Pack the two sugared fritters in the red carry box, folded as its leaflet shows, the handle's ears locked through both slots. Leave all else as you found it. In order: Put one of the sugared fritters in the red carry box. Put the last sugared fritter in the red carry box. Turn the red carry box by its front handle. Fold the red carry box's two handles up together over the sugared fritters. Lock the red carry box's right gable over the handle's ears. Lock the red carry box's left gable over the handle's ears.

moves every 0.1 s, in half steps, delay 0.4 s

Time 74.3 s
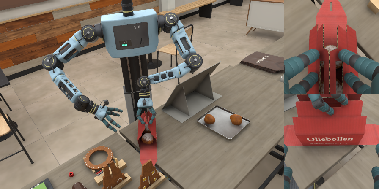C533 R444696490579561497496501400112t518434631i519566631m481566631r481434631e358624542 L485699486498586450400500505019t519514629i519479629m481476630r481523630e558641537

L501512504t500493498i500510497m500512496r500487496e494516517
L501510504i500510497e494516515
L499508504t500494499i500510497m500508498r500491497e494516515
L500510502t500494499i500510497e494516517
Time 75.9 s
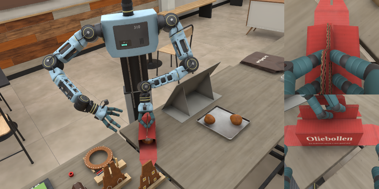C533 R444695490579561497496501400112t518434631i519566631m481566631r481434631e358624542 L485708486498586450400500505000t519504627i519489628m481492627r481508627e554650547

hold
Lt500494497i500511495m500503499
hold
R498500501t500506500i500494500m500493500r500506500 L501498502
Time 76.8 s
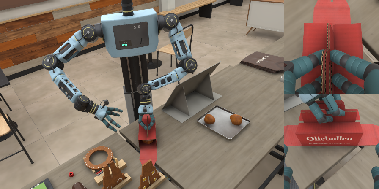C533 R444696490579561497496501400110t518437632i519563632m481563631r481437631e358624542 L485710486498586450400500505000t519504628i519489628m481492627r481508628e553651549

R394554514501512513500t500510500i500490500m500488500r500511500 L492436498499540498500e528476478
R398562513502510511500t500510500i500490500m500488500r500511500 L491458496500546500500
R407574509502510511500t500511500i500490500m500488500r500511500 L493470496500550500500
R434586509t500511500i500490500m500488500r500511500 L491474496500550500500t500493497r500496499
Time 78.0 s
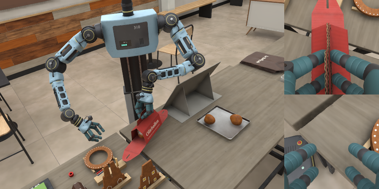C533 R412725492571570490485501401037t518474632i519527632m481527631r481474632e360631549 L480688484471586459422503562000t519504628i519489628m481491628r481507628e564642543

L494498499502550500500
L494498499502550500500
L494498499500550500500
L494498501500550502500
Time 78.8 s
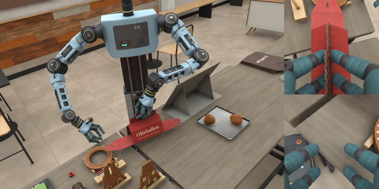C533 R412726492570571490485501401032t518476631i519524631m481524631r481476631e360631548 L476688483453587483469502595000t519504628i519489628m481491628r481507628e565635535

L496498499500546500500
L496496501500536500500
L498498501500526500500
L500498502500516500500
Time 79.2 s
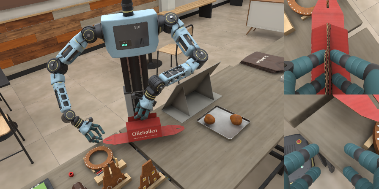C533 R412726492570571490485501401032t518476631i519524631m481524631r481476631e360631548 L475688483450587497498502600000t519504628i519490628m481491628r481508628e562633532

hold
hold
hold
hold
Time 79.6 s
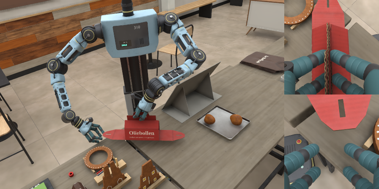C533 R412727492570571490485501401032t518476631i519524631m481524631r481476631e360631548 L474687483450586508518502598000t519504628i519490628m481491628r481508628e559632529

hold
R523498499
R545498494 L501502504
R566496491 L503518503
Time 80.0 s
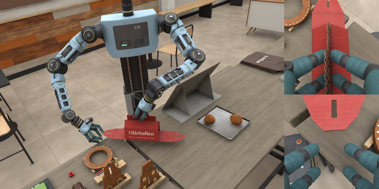C533 R412726492570571490485501401032t518476631i519524631m481524631r481476631e360631548 L474687483450586509520502598000t519504628i519490628m481491628r481508628e559632529

R573490488 L503538503
R566472491 L503560503e486514505
R555454492 L501572502t500492496r500498499
R548442495e486468482 L501578502
R546438494 L501578504498500500500
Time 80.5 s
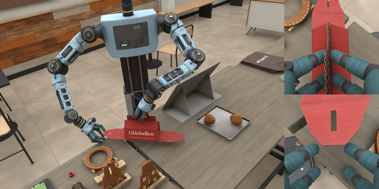C533 R419726491570571490485501401032t518476631i519524631m481524631r481476631e362633547 L474689483451586509520502598000t519504628i519490628m481491628r481508628e558633529

R551440493 L503568505
R557446493 L503554503
R563454492 L503534503
R565460493 L502516500
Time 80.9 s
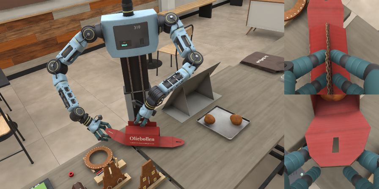C533 R429719489570571489484501401032t518476631i519524631m481524631r481476631e360628544 L474701483450586509520501598000t519504628i519490628m481492628r481508628e554636530

R561468492 L502506500
R553478494
R536486496
hold
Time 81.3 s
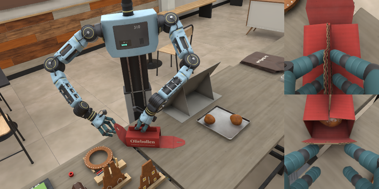C533 R438711488570571489484501401032t518476631i519524631m481524631r481476631e360626541 L474709483450586509520502598000t519504628i519490628m481492628r481508628e552638531

hold
hold
hold
hold
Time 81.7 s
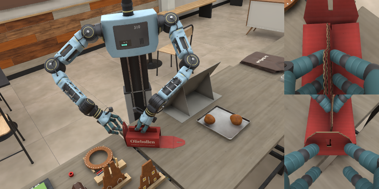C533 R446707487570571490485501401032t518476631i519524631m481524631r481476631e362627538 L474710483451587508520502598000t519504628i519490628m481492628r481508628e552638531

hold
R504500501
Lt499492495i501512494m501502499r501498500
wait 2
R508498502 L504500509
R512496501500502502500 L505500514
R518496500 L505500514
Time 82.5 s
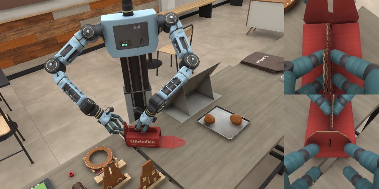C533 R446707487570570490485501401032t518476631i519524631m481524631r481476631e362627538 L474710483451587508520502598000t518504627i519490628m481492628r481508628e552638531

R519494498
R518496500
R512496501500500502500
R508498502
R506498501
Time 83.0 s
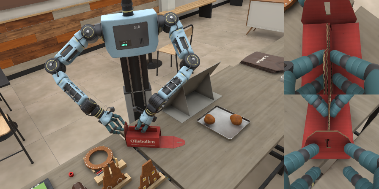C533 R448707486570571489484501401032t518476631i519524631m481524631r481476631e363627537 L474710484451587508520502598000t518504627i519490628m481492628r481508628e553639532

hold
hold
hold
R508498500500500502500i500499500
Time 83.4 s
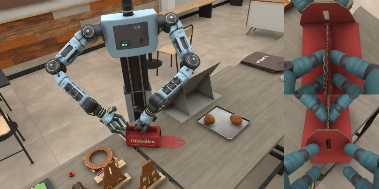C533 R450707486569571489484500401032t518476631i519524631m481524631r481476631e363627536 L474710485451587508520502598000t518504627i519490628m481492628r481508628e553639532

R516498500501500504500 L502502500
R523500499501500506500
R525502498501500506500
R525504498501500506500
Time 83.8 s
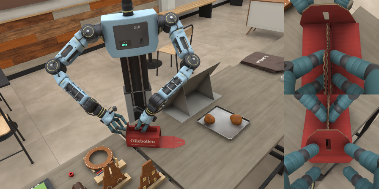C533 R450707486569572489484500401032t518476631i519524631m481524631r481476631e364627536 L474710485451587508520502598000t518504627i519490628m481492628r481508628e553639532

R523504497501500506500
R523506499501500506500t500499501
R519506498501500506500 Lt500492496i500513493m500501500r500497499
Re511502486
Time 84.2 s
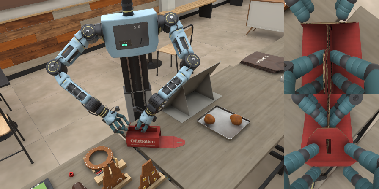C533 R453707485567574489484500401032t518476631i519524631m481524631r481476631e366628534 L474710484451587508520502598000t518504627i519490628m481492628r481508628e553639532

L503500503
R503490503
R497478503
R491466504t501500500
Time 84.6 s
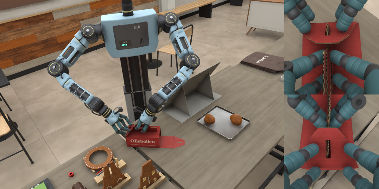C533 R456708485564576490484500401032t518476631i519524631m481524631r481476631e368629532 L474710484451587508520502598000t518503627i519490628m481492628r481508628e553638532

R486464505
R491472504
hold
R500494502t499500500
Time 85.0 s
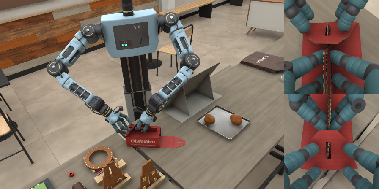C533 R456705485564576490484500401032t519475632i519524631m481524631r481476631e366627532 L474710484451587508520502598000t518504627i519490628m481492628r481508628e553639532

hold
hold
R507492504501500504500t500498500i500502500m500502500r500498500 L501498502t500496498i500507497m500501500r500499499
R511484505503500507500 L501494502t500501500i500501500m500501500r500501500
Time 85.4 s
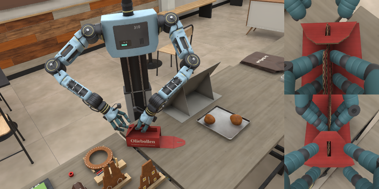C533 R454702485564576490484500401032t519476631i519524631m481524631r481476631e365625532 L474710484451587508520502598000t518503627i519489628m481492628r481508628e553639532

R518478504502500511500i500502500 L508480502t500502500i500498500m500498500r500502500
R518478504502500511500 L516460502t500504500i500496500m500496500r500504500
R518476504501500513500 L535430500t500514501i500488501m500487501r500512501
R517476506501502513500 L555414503499498504500t500518503i500484502m500485502r500514502
R519476507501502513500 L586430508503496507500t500515503i500488502m500488502r500512502
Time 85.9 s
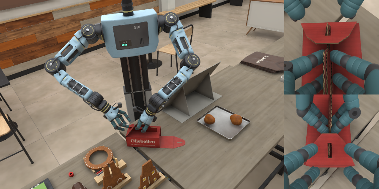C533 R455700486562578491484501401035t518474631i519525631m481526631r481475631e365625531 L475709484451587508520502598001t518505628i519488628m481491628r481509629e553638532

R521476505502500511500 L615462519504494511500t500509502i500495502m500493502r500508502e594474547
R526478504502500511500 L634494525505492514500m500496501
R531480501502500511500 L641512531505490515500
R537486498502500509500 L641522531503490515500
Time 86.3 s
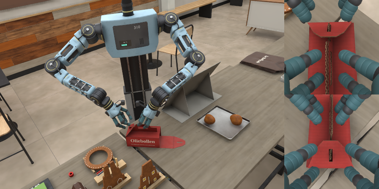C533 R458696486556582491483500401036t518474631i519526631m481526631r481474631e366624529 L482697484449586507519503598031t518522630i519475630m481478630r481521630e563634534

R544492498501500506500 L641526531503488515500r500501500
R546498494e540512470 L639528530503490515500
R551502493 L639528530503490515500
R551504493 L636530532505490515500
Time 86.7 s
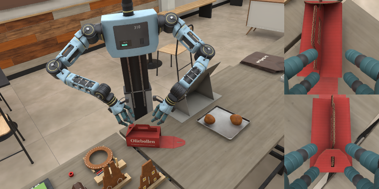C533 R463693486551586492483501401036t518474631i519526631m481526631r481474631e370625526 L505697488442581506514502599035t518525631i519474631m481475631r481525631e579631546

R551504493 L637536530505490514500
R545504494 L629550526503490513500
R538502495 L618566521502492511500
R523502497 L596588512
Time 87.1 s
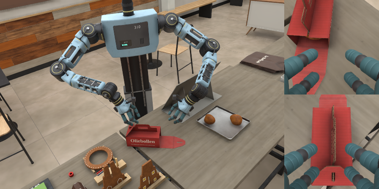C533 R471693485549587492483501401036t518474631i519526631m481526631r481474631e376628521 L528702493435576504507501600035t518525631i519474631m481474631r481526631e587628557

L571600504
R502500500 L543590500500498500500
L525568500
L510540500
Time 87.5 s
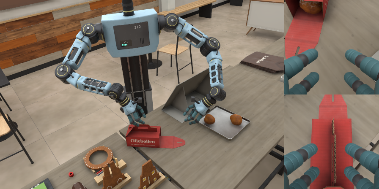C533 R478694484549587492483501401036t518474631i519526631m481526631r481474631e382630519 L549712496429570502502500600035t518525631i519474631m481474631r481526631e586631560

hold
hold
hold
hold
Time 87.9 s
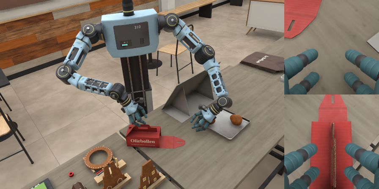C533 R479694483549587492483500401036t518474631i519526631m481526631r481474631e383630518 L556725496428570501501500600035t518525631i519474631m481474631r481526631e577638553

hold
hold
hold
R495498503 L496498501
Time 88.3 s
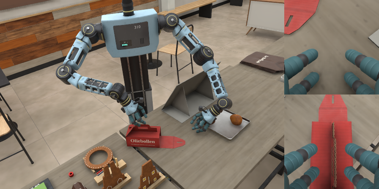C533 R479694483550587492483500401036t518474631i519526631m481526631r481474631e383630518 L556726496429570501501500600035t518525631i519474631m481474631r481526631e576638552

L496496501
hold
hold
R498500501
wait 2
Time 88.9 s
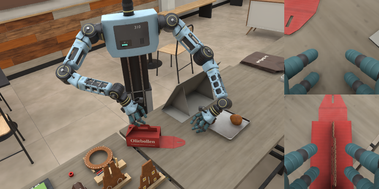C533 R478694484550586492483500401036t518474631i519526631m481526631r481474631e382630519 L555726496429570501501500600035t518525631i519474631m481474631r481526631e576638552

R503518503t500506500i500495500m500494500r500506500
R512538503
R518556502500502500500t500503500i500498500m500498500r500502500
R520560501t500505498i500493498m500493498r500507498
R518558502t500501500i500498500m500499500r500501500
R514548501m500499500
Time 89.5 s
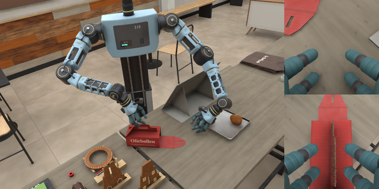C533 R479697484550587492483501401029t518478632i519523631m481522631r481478631e384631519 L555726496429570501501500600035t518525631i519474631m481474631r481526631e576638552

R508532502
hold
R500504502
hold
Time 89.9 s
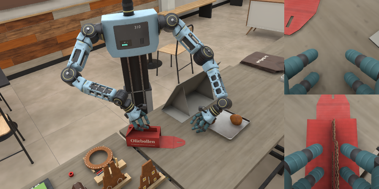C533 R482707483549587492482501402023t518480631i519519631m481519631r481481631e389636519 L555726496429570501501500600035t518525631i519474631m481474631r481526631e576638552

hold
Rt500506500i500495500m500495500r500506500
hold
Rt500506500i500495500m500495500
Rt500506500i500495500m500495500r500506500
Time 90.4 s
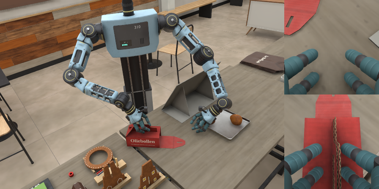C533 R483709483549587492482501402024t518480631i519520631m481520631r481480631e390637519 L555726496429570501501500600035t518525631i519474631m481474631r481526631e576638552

Rt500506500i500495500m500495500r500506500
Rt500506500i500495500m500495500r500506500
Rt500506500i500499500m500495500r500506500
Rt500505500i500501500m500495500r500506500
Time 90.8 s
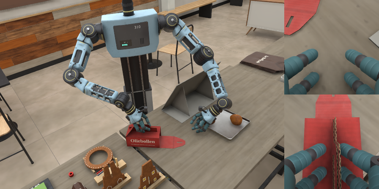C533 R483709483549587492482501402012t518487632i519515631m481514631r481486631e390637519 L555726496429570501501500600035t518525631i519474631m481474631r481526631e576638552

Rm500495500
Rt500503498i500494498m500495498r500505498
Rt500508496i500486495m500488494r500511494
Rt500512493i500480491m500481489r500518489
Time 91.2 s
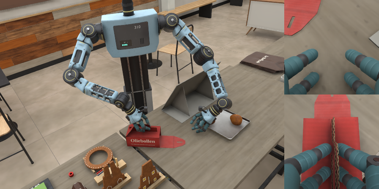C533 R483709483549587492482501402002t518494632i519512631m481510632r481493632e390637519 L555726496429570501501500600035t518525631i519474631m481474631r481526631e576638552

Rm500481489r500519489
hold
Rr500518490 L497498503
hold
R499490504
R499482504e496490491
R508474516500496500500
R524476537500486500500
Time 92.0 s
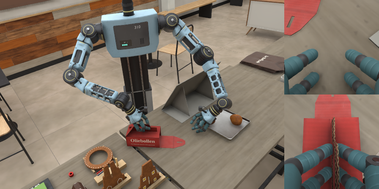C533 R483709483549587492482501402000t518496630i519510631m481508631r481494631e390637519 L555726496429570501501500600035t518525631i519474631m481474631r481526631e576638552

R538476558500480500500
R548474569500476500500
R541464561500478500500
R529448544500484500500
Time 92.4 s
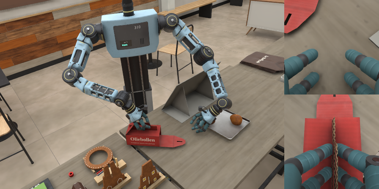C533 R484706485550587493484501401000t518496630i519510631m481508631r481494631e390635518 L555726496429570501501500600035t518525631i519474631m481474631r481526631e577638553

R515440524
R504444511
R499458504
hold
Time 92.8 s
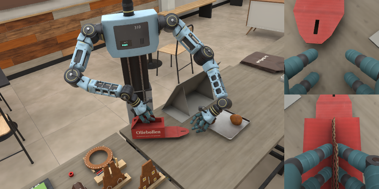C533 R492700495550587499497500400000t518496630i519510631m481508631r481494631e392636517 L555726496429570501501500600035t518525631i519474631m481474631r481526631e577638553

hold
hold
hold
hold
